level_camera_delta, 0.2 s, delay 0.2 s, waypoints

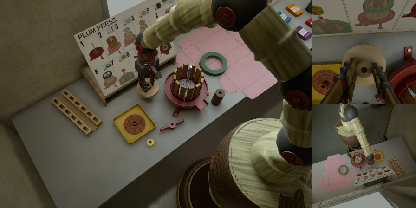R -17 943 600, 1 100 -1, 81 0 58, 33. Base. Camera 1831, 2 88 47, 100 -2 0

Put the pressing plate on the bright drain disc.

R501496500500500500491 B500500500
